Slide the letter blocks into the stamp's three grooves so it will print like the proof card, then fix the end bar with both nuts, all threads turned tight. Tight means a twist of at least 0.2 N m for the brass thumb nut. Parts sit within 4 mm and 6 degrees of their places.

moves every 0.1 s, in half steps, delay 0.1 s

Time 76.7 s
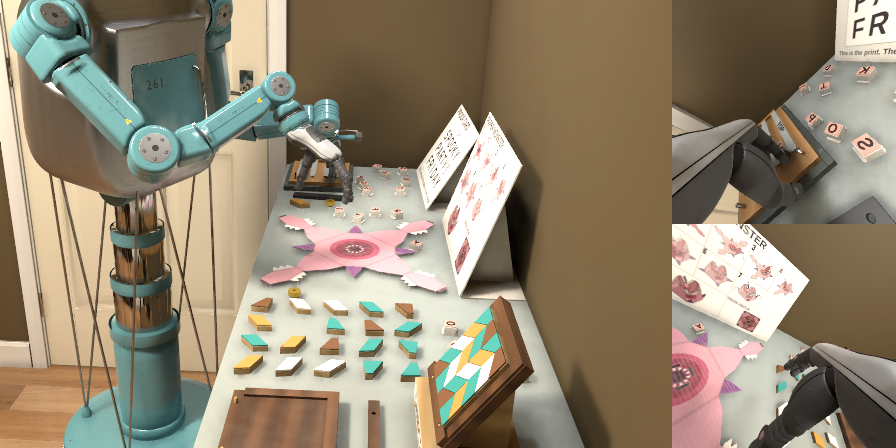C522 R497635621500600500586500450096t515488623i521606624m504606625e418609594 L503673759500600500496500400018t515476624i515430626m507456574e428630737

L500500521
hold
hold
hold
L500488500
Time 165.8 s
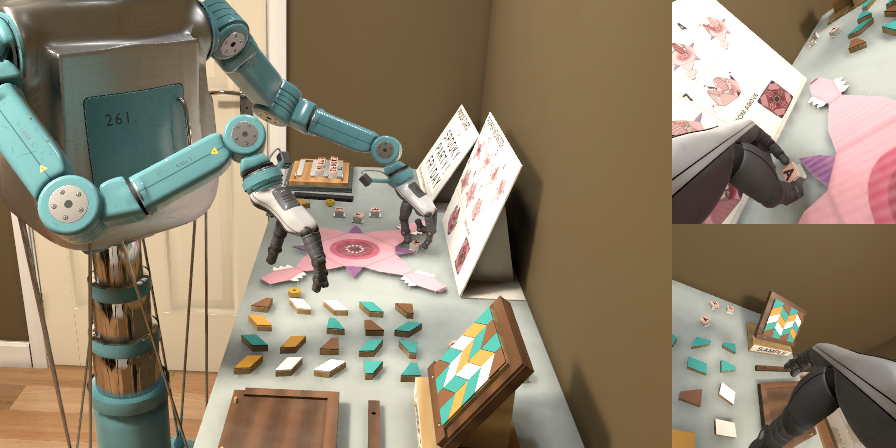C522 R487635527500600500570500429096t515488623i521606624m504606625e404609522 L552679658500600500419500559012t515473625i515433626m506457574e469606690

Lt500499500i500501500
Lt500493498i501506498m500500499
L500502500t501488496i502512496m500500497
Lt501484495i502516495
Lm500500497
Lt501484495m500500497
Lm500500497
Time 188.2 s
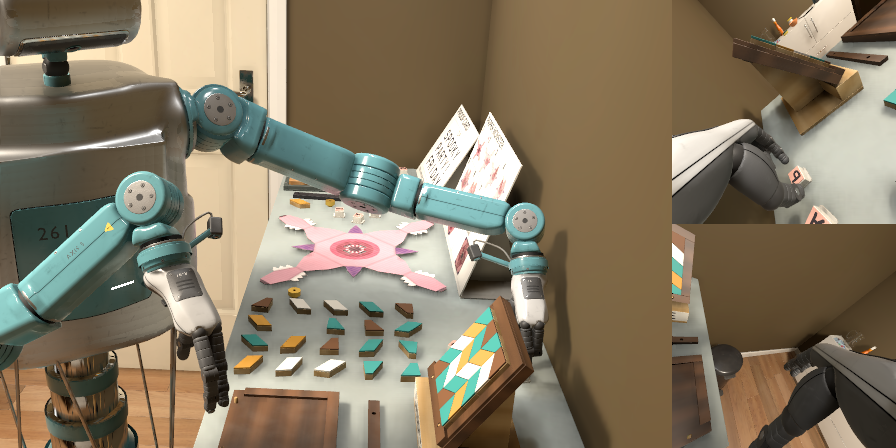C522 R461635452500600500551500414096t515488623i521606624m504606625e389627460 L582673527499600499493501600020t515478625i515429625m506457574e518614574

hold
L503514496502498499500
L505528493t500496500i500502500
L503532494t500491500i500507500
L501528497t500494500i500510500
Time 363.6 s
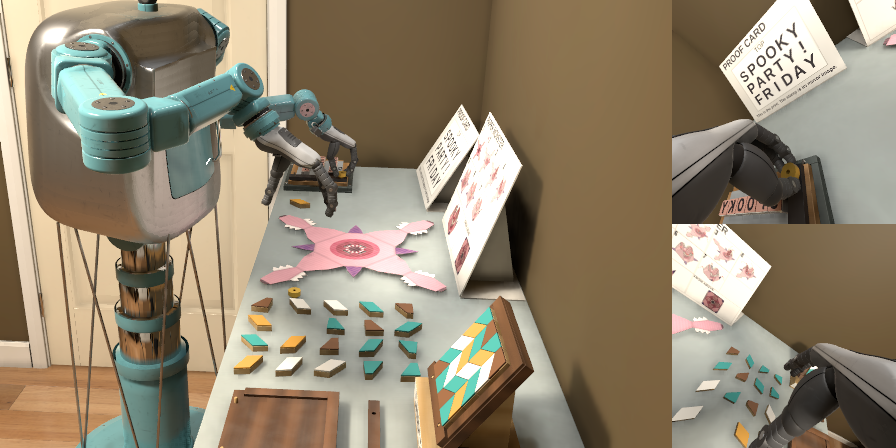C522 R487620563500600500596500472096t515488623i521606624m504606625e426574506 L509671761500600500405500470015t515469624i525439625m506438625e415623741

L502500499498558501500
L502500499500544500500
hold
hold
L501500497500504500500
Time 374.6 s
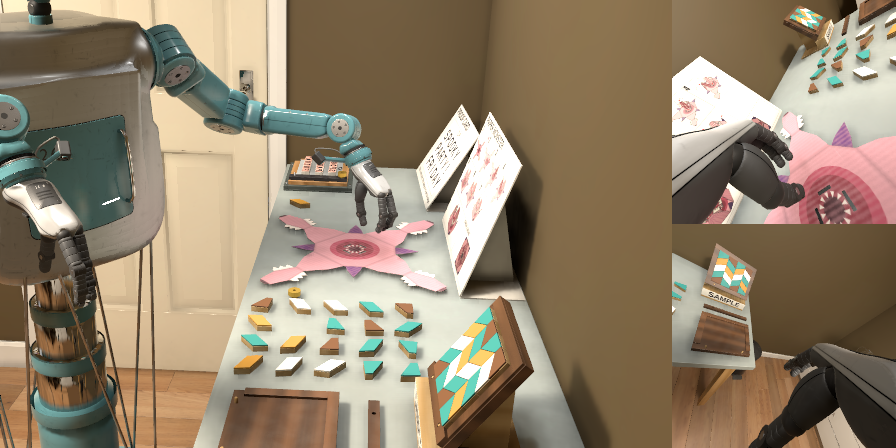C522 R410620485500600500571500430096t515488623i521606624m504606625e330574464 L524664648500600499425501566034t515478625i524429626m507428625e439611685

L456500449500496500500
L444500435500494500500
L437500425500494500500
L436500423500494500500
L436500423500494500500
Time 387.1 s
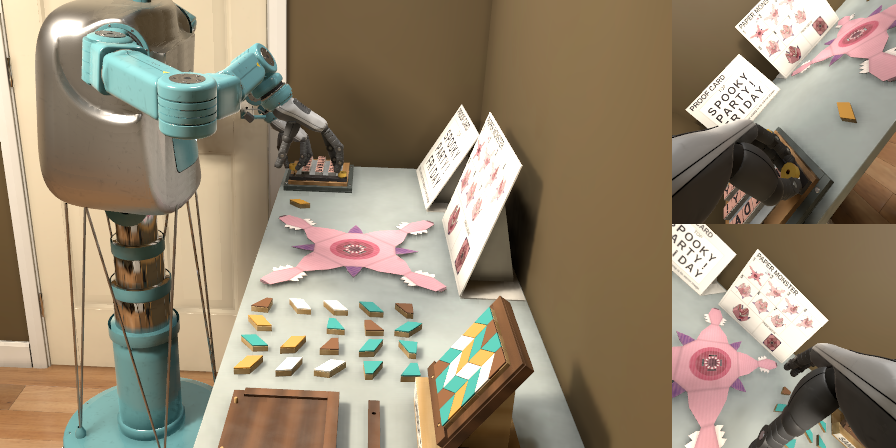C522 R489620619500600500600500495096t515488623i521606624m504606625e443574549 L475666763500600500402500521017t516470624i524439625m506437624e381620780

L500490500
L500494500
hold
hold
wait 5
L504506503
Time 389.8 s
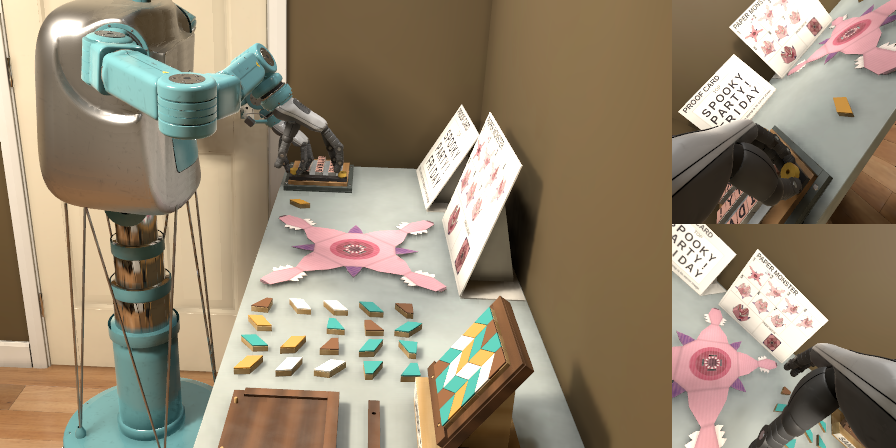C522 R489620619500600500600500495096t515488623i521606624m504606625e443574549 L476670763500600500406500533017t516470624i524438625m506437624e383618783

L500502500500598500500t501489497e565438565
L500502500498610501500
L500502500498612501500e592476528
L500502500500614500500
L500502500500616500500
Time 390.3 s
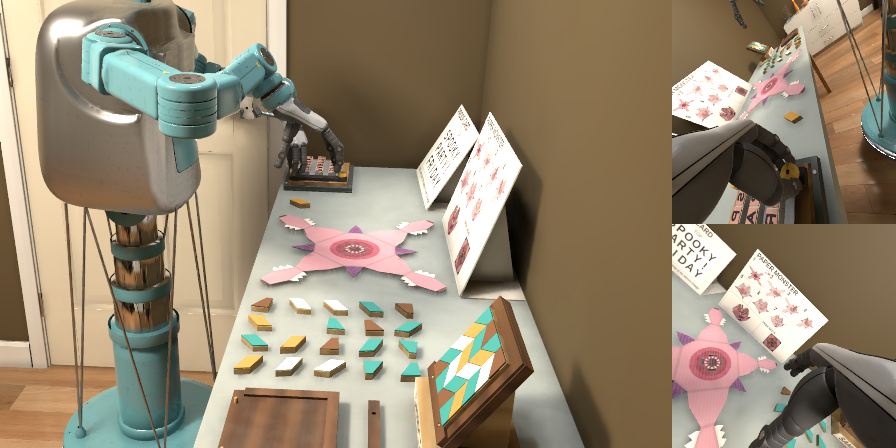C522 R489620619500600500600500495096t515488623i521606624m504606625e443574549 L476670763500600501473499596017t516470624i524439625m507437625e404608794

L498502501500616500500
L500502500499610503500t500492498i499504499m500502500
L500500500501580502500t500497500i500501500m500501500
L500498500501546502500t500501500i500499500m500499500
L500500500500506500500t500501500i500499500
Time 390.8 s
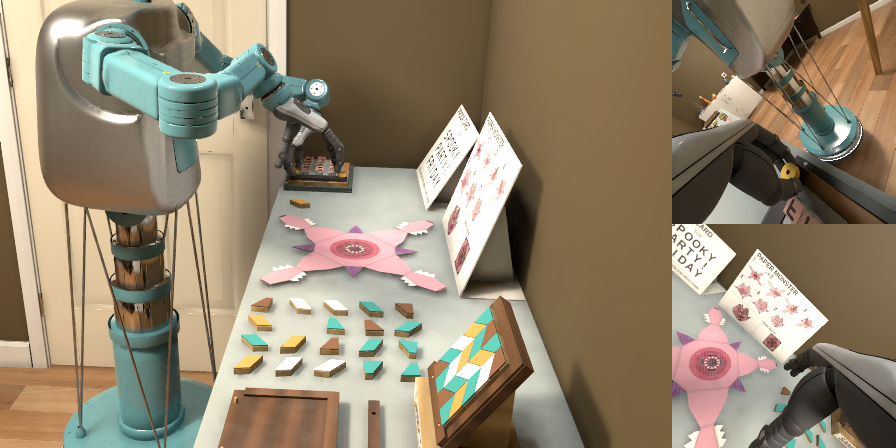C522 R489620619500600500600500495096t515488623i521606624m504606625e443574549 L476670764500600500551500586019t515471625i524438625m507436625e424610789

L500500500500472500500t500502500i500498500m500498500
L500500500502434499500t500502500i500498500m500497500
L500500500502402499500t500503500i500497500m500497500
L500500500500388500500t500502500e404484524
L500498500500386500500i500497500
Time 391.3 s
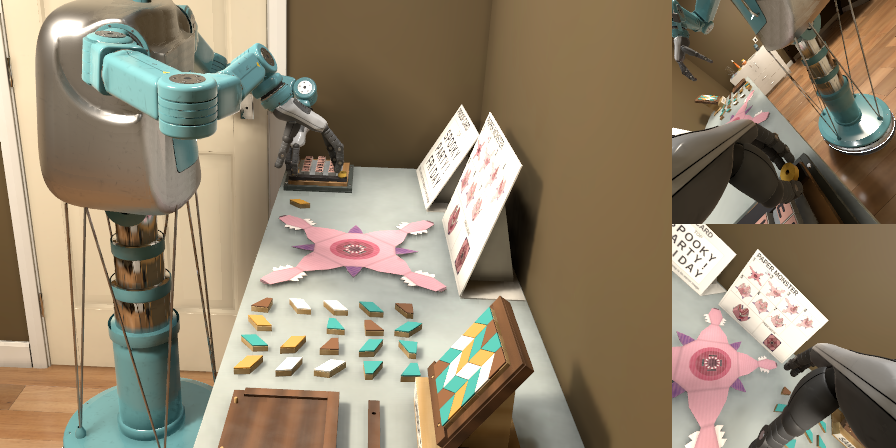C522 R489620619500600500600500495096t515488623i521606624m504606625e443574549 L476670764500600501490499600026t515475624i524434625m507432625e409608794

L502498499499384498500m500499500e403492505
L502498499499384498500t500496500i500503500m500503500
L499500498499388498500t500494500i500505500m500505500e415524473
L501498497499394498500i500505500
L503498501501418497500t500495500i500505500m500502500
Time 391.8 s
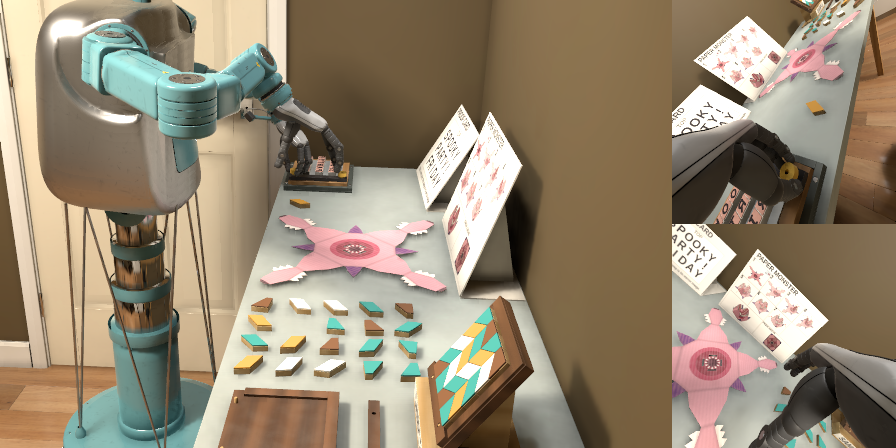C522 R489620619500600500600500495096t515488623i521606624m504606625e443574549 L476670763498600500410499544020t515471625i524437625m507435626e387611790

L504498503501450497500t500501500i499505500m500500499
L501498502501490497500t500498499i499501499m500502499
L500500500500524500500t501493498i499502499m500504499
L498502501501562502500t501488497i499503499m499505499e537442553
L498502501500592500500t501488497i499505499m499505499e564432559
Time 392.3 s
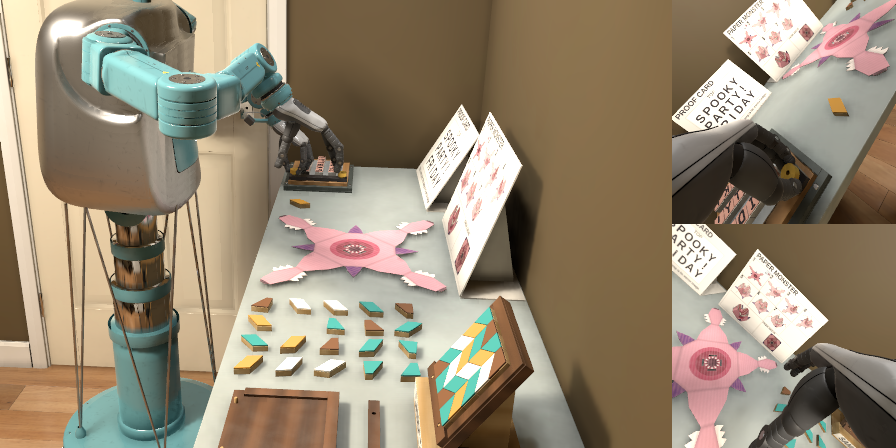C522 R489620619500600500600500495096t515488623i521606624m504606625e443574549 L476670763499600500410499544018t516470624i524438626m506436625e387610790

L501500502500608500500t500489497
L501500502500612500500i499506498m500505498e588480521
L501500502498614501500
L501500502498616501500t499490497
L503498501498616501500
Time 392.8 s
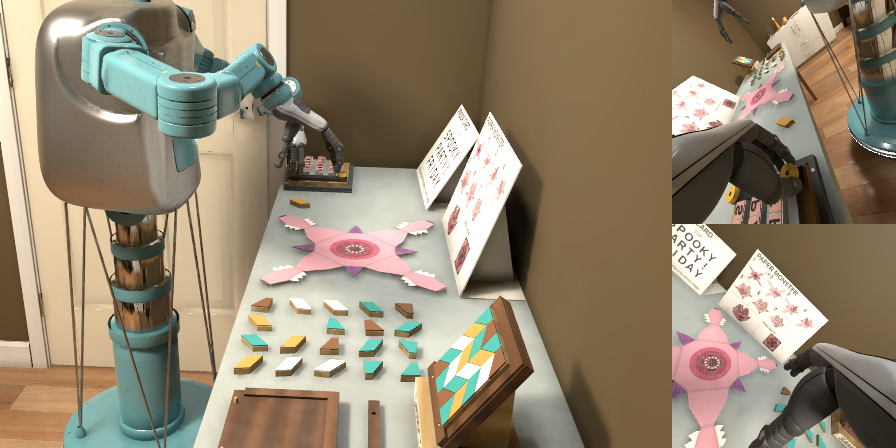C522 R489620619500600500600500495096t515488623i521606624m504606625e443574549 L476670764500600501489499599017t516469624i524438625m506436625e409605795

L502498499500614500500
L502498499500590500500
L502498499500556500500
L502498499500526500500t498490497
L500498500500510500500
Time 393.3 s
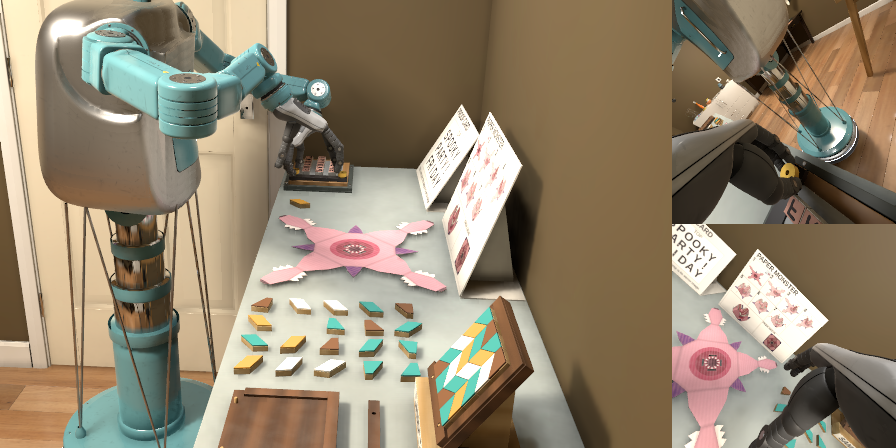C522 R489620619500600500600500495096t515488623i521606624m504606625e443574549 L476670764500600500553500585017t516469624i524438625m506436625e424609789

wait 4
L501498497
hold
hold
hold
L502498499500492500500t499494498i500503499m500502499
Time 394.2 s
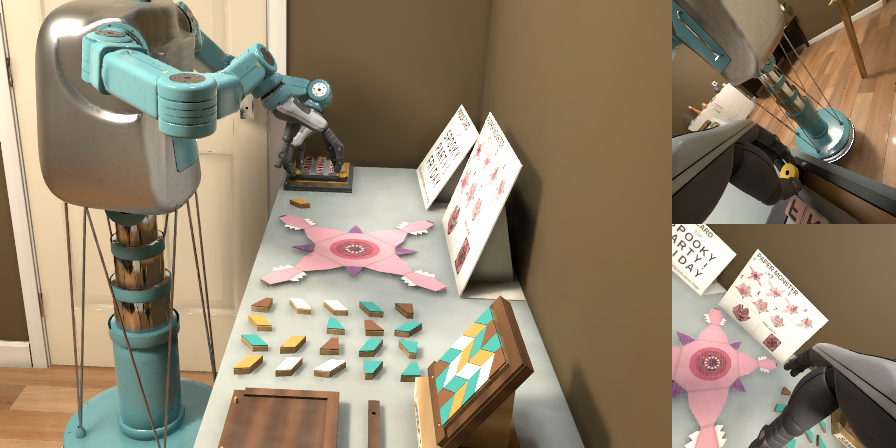C522 R489620619500600500600500495096t515488623i521606624m504606625e443574549 L476670764500600500554500584017t515470624i524439625m506436625e425609789

L501498497500478500500t500499500i500501500m500501500
L501498497500442500500t500501500i500499500m500499500
L501498497500408500500t500501500i500498500m500499500
L499500498500390500500t500501500i500497500m500498500
L500500500500386500500t501502500i500497500m500497500
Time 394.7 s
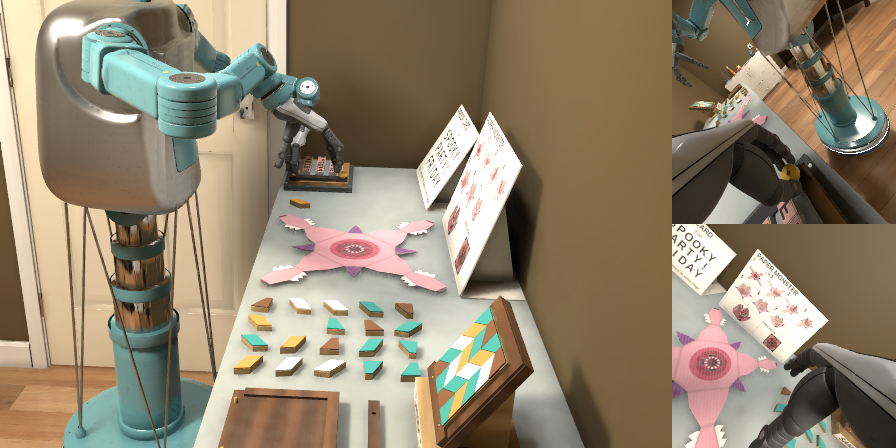C522 R489620619500600500600500495096t515488623i521606624m504606625e443574549 L476670763500600501496499600022t514473625i524436626m506435625e411606794

L500500500500386500500t501503500i499497500m500497500e408472520
L499500498499388498500t500499500i500504500m500503500e408500497
L499500498499390498500m500505500e405544467
L500500500499392498500t500499500i500506500e413568444
L501500502499410498500i500506500m500505500
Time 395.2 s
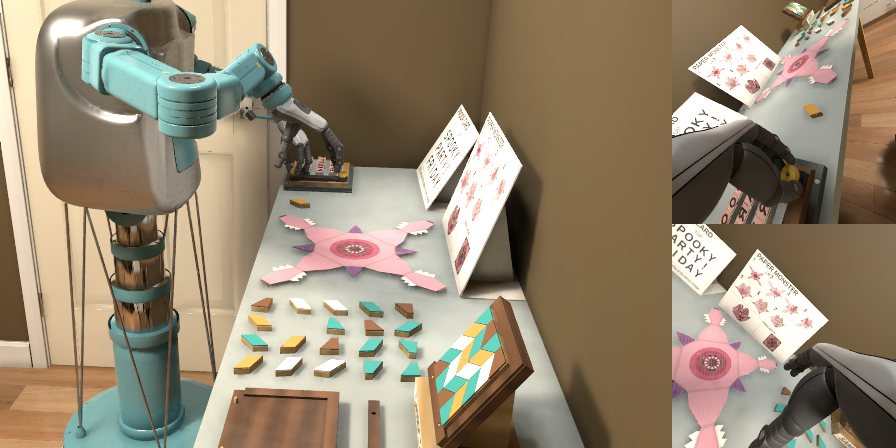C522 R489620619500600500600500495096t515488623i521606624m504606625e443574549 L476670762499600500413499550021t515473625i524439626m506436626e388610791

L502500504502438499500i500506500m501500500
L499502503502480499500t500496499i499502499m500502499
L498502501500518500500t501491498i499502498m500503498
L498504501501558502500t501488497i499503498m499505498e536444551
L498502501501588502500e562430560
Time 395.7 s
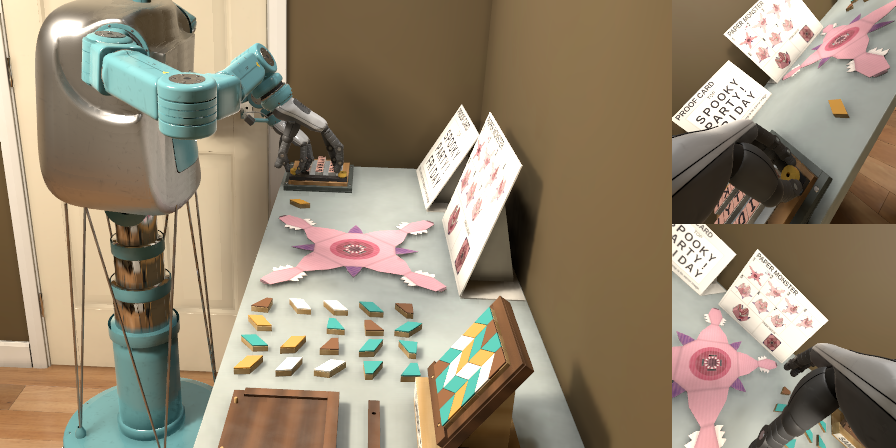C522 R489620619500600500600500495096t515488623i521606624m504606625e443574549 L476670763499600500410499544017t516471624i524441625m506437625e387611790

L501500502500604500500i499505498m500505498
L501500502500608500500e583476523
L501500502499610498500
L501500502497614499500
L503500501498616501500
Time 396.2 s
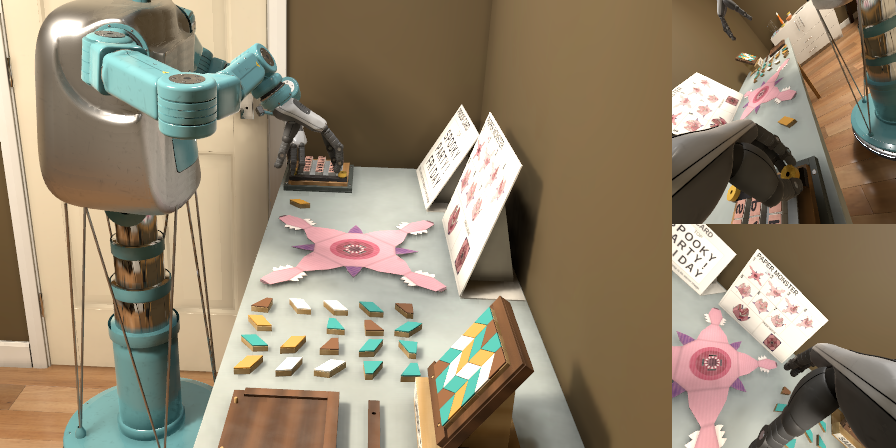C522 R489620619500600500600500495096t515488623i521606624m504606625e443574549 L476670763500600501485499599016t517471624i524441625m506438625e408605795

L504500500500616500500t498491498m500503499
L504498500500596500500t499496499i499502499m500502499
L503498501500562500500t500501500i500501500m499500500
L502498499500522500500i500499500m500499500
L502500499500488500500t499502500i500499500m500498500
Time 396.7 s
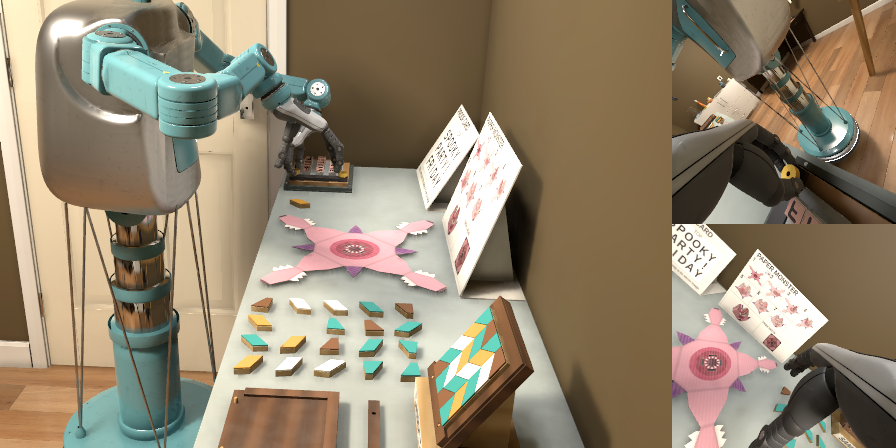C522 R489620619500600500600500495096t515488623i521606624m504606625e443574549 L476670763500600500550499586019t518472624i524439625m506437625e424609790

L502500499500450500500t499502500i500498500m500498500e465486519
L500500500500414500500t499503500i500497500m500497500
L500500500500392500500t500503500i500497500m500497500
L500500500500386500500t500501500i500498499
L500500500499390498500i500497500
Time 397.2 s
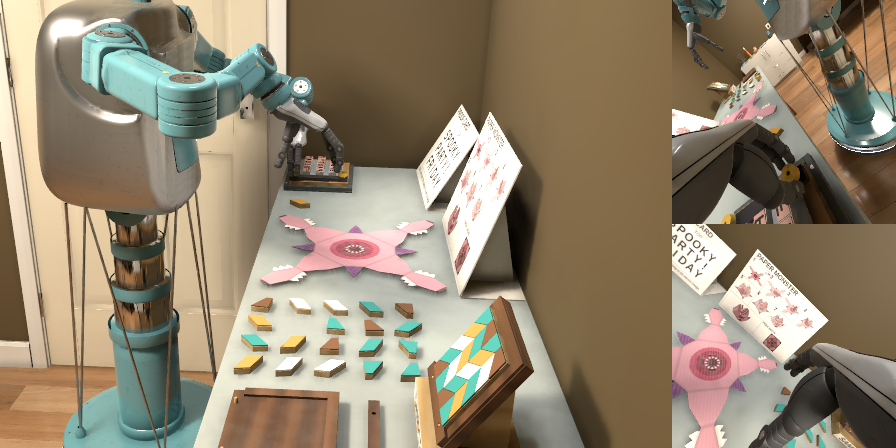C522 R489620619500600500600500495096t515488623i521606624m504606625e443574549 L476670763499600501477498597026t517476624i524436625m506433625e408602797

L500500500499396498500t499500500i500496500m500499500
L498500496497400499500t498496500i499503500m500504500e427500496
L500500496499402498500t498495500i499504500e418554465
L500498500499406498500m500504500
L501496502501428497500t500496500i500504500m500505500
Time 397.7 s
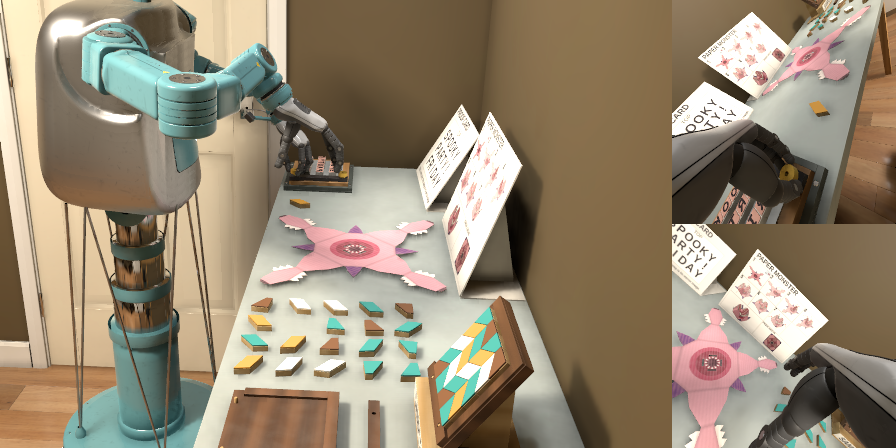C522 R489620619500600500600500495096t515488623i521606624m504606625e443574549 L476670763499600500409499542020t515472624i524437625m506435625e388606793

L501500502502456499500t500501500i500504500m500499500
L501502502500494500500i500504500m500500499
L500502500500526500500t501496499i500500499m500503499
L498502501500560500500t501491498i499502499m500505498e543434550
L497502499501582502500t501489497i499503498m500506498e565424554
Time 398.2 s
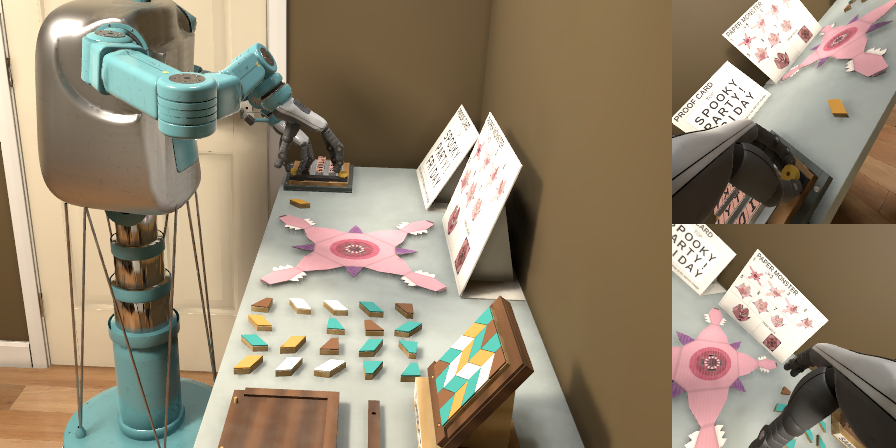C522 R489620619500600500600500495096t515488623i521606624m504606625e443574549 L476670763500600500411500545018t516471624i524439625m506436625e389605794

L499502503501594502500t500492498
L501500502500598500500t499492498i499504499e570488512
L501498502497600499500t499491498
L501500502497608499500
L503500501498614501500t498491498
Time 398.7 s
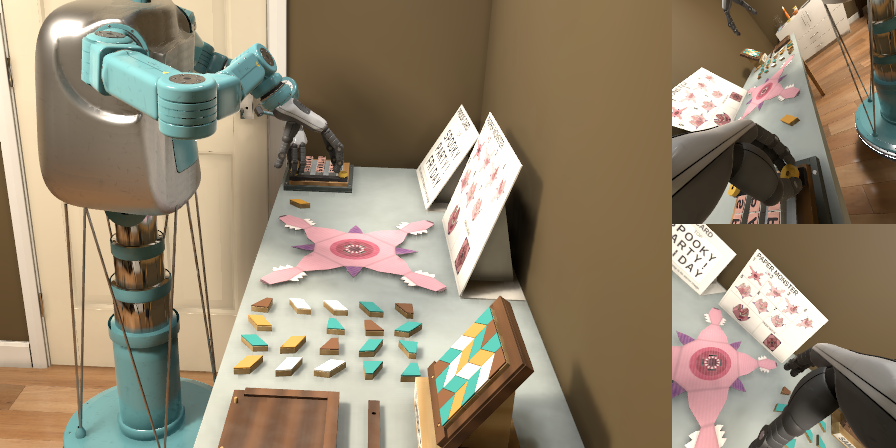C522 R489620619500600500600500495096t515488623i521606624m504606625e443574549 L476670763500600500480500598017t517470624i523439625m507437625e408602797

L502500499500616500500
L504498498500602500500
L504498498501570502500e559510475
L503500496501540502500
hold
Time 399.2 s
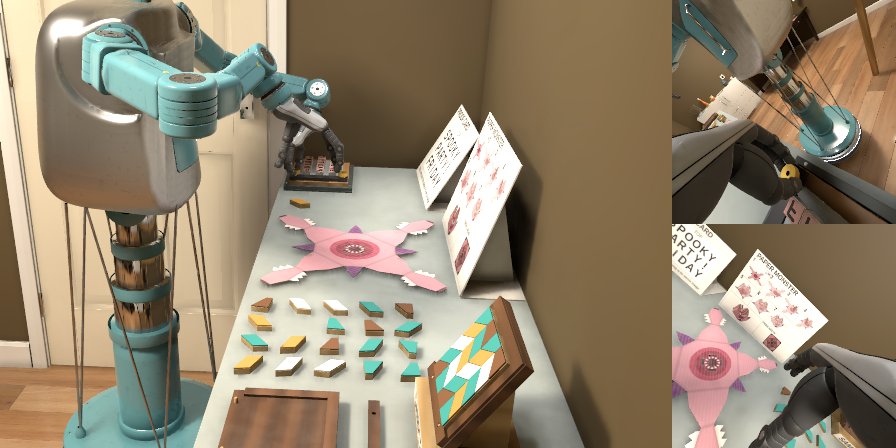C522 R489620619500600500600500495096t515488623i521606624m504606625e443574549 L476670763500600500552500586017t516470624i523439625m507437625e425607790

hold
hold
L503500496500494500500t498495498i500503499m500503499
L503500496500480500500t500499500i500501500m500501500
L503500496502442499500t500501500i500499500m500499500
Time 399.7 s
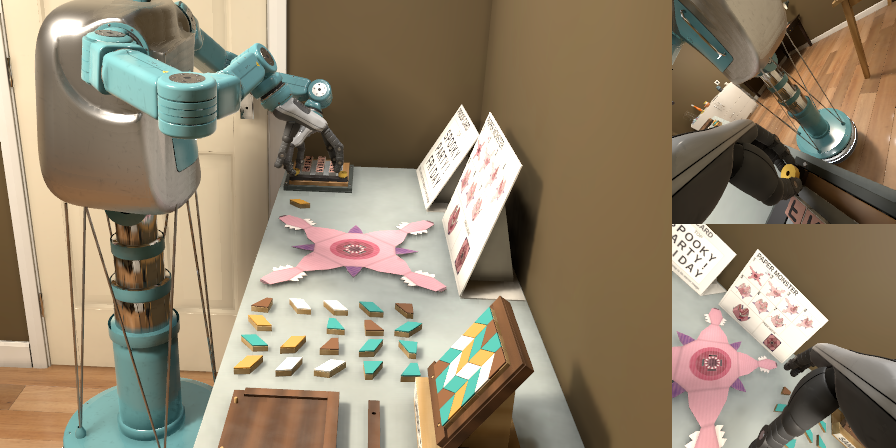C522 R489620619500600500600500495096t515488623i521606624m504606625e443574549 L476670763500600500548500588018t516471624i524439625m507436625e424607791

L504502495502406499500t500501500i500498500m500498500
L503502496500390500500t500501500i500497500m500498500
L500500500499388498500t500502500i499497500m500497500
L500500500499394498500t501503500i499497500m500497500
L500500500499402498500
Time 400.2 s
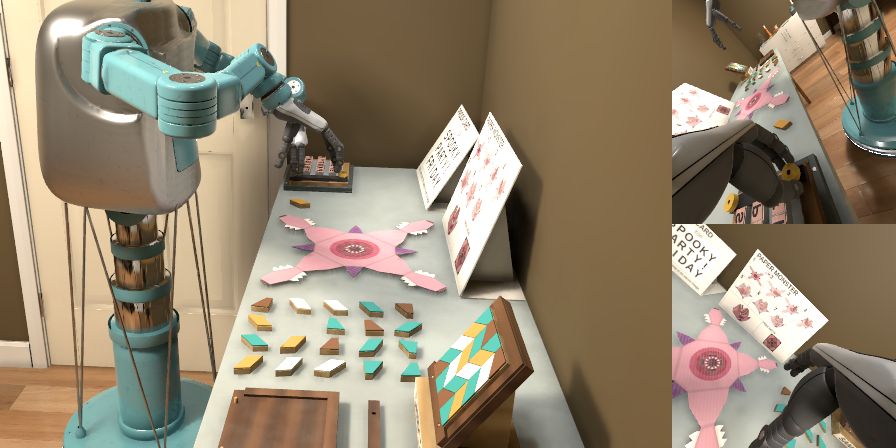C522 R489620619500600500600500495096t515488623i521606624m504606625e443574549 L477670763500600501459499591026t516474624i523434625m507433625e405596799

L500500500500412500500t499494500i501504500m500505500
L500500496497422499500t499494500i501504500m500505500e463486504
L501500493497426499500t499494500i501505500m500505500e438546481
L501498497499430498500t500499500i500505500m500505500
L501498502501438497500i500505500m500501500
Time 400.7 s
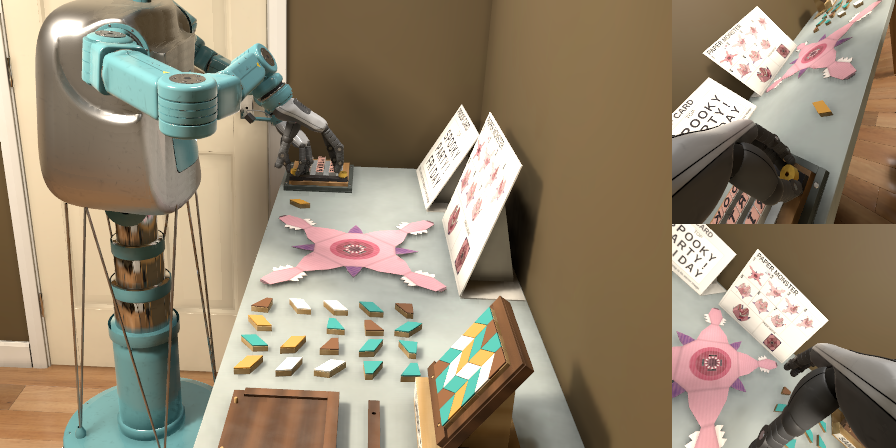C522 R489620619500600500600500495096t515488623i521606624m504606625e443574549 L477670762499600500409499541019t515472625i524439625m507437626e392598798

L501500502502462499500i500505500m500500499
L501500502500498500500t501494499i500501500m499503499
L500502500500532500500t501490498i499502499m499506498
L498502501500556500500t501489497
L500502500501566502500t500489497i499504498m500505498e580404543
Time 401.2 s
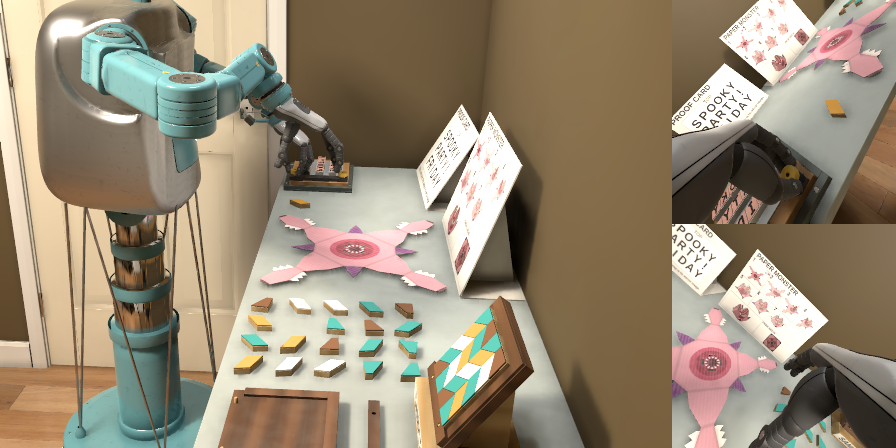C522 R489620619500600500600500495096t515488623i521606624m504606625e443574549 L477670762500600500412500547017t516471625i524441626m506438626e394595800

L502502504501568502500
L500500504500574500500t499488497m500505498
L500500504500580500500
L502500499498586501500i499505498m500506498
L502500499498600501500
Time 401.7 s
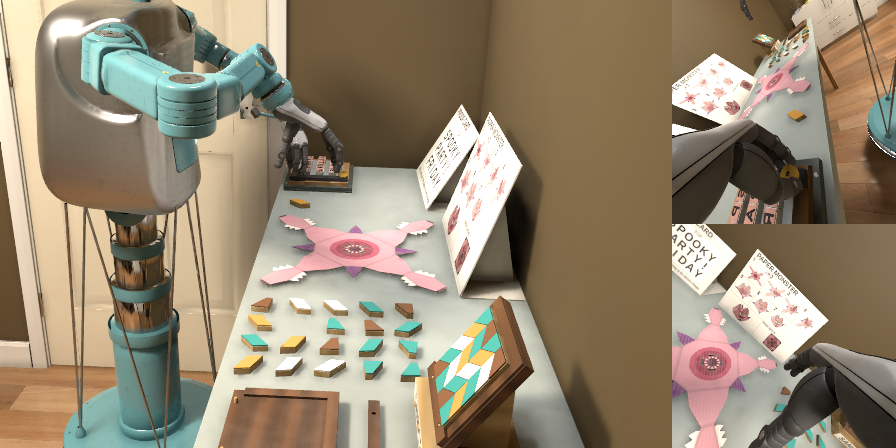C522 R489620619500600500600500495096t515488623i521606624m504606625e443574549 L476670763500600501461499592016t517470625i524440625m506438625e407594800

L504500498498610501500t498489497
L504500498500616500500
L504498498500604500500t498493498i499503499m500503499
L505498497500572500500t500499500i500501500m500501500
L504498495500534500500t500501500i500499500m500499500
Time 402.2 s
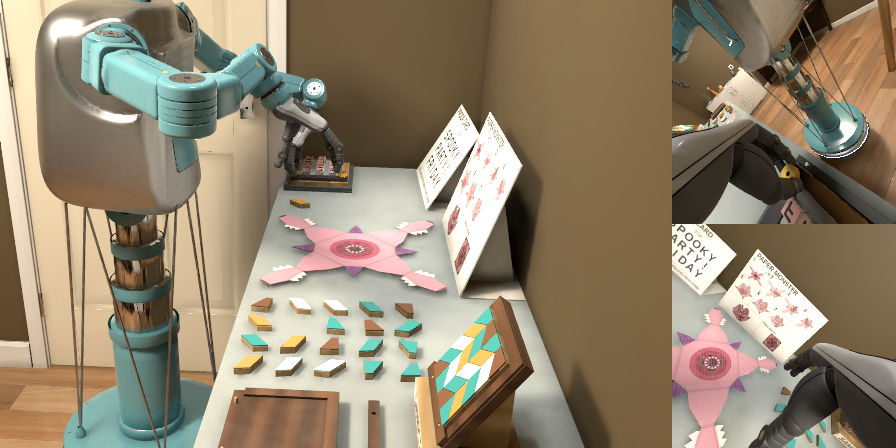C522 R489620619500600500600500495096t515488623i521606624m504606625e443574549 L476670763500600500547500588017t518471625i524440625m507438625e424606791

L504500495500496500500t499501500i500499500m500498500
L503500496501462502500t498502500i500498500m500497500
L501500497501424502500t498502500i500498500m500497500
L499500498500398500500t498504500i500493500m500495500
L498500501500388500500t498503499i499494500
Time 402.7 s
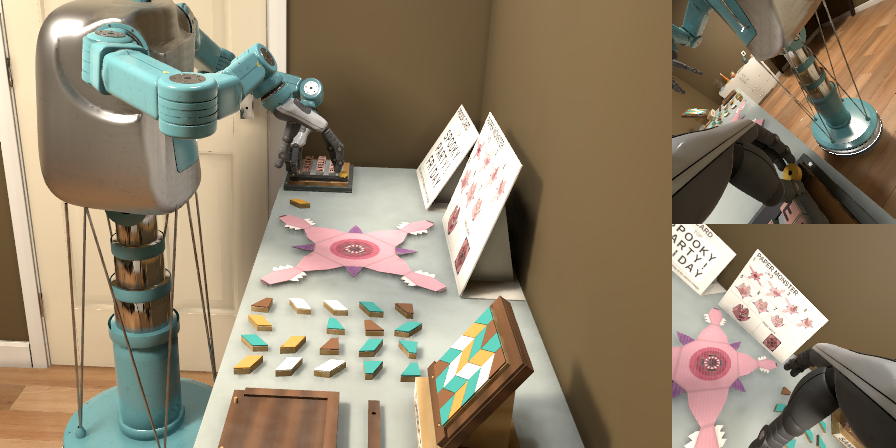C522 R489620619500600500600500495096t515488623i521606624m504606625e443574549 L477670763500600501504499600026t516475625i525435625m507434625e415603795

L500500500500392500500t499501499
L502500499499408498500t499499500e455428531
L500500500499422498500
L500500500500428500500t500496500i500504500m500504500e496432518
L500500496499436498500t500494500i500505500m500506500e483472507
